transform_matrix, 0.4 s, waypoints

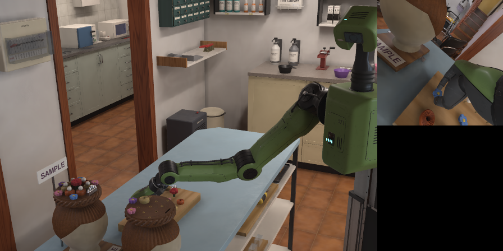R 634 -420 860, 2 -2 -100, 78 -62 3, 8, tips 13 29 124, 17 61 126, 6 44 70, -10 40 61. Base. Camera 979 1012 1734, -33 -88 -33, -93 36 -3
matrix: 0.622 0.783 0.021 0.634 0.783 -0.622 -0.016 -0.420 0.000 0.027 -1.000 0.860; gripper: 0.008; thumb: 0.013 0.029 0.124; index: 0.017 0.061 0.126; middle: 0.006 0.044 0.070; ring: -0.010 0.040 0.061
base: 0.000 0.000 0.000

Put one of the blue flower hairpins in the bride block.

matrix: 0.623 0.782 0.022 0.637 0.782 -0.623 -0.016 -0.411 0.001 0.027 -1.000 0.950; gripper: 0.000; thumb: 0.017 0.043 0.120; index: 0.018 0.048 0.121; middle: 0.006 0.044 0.066; ring: -0.010 0.042 0.057
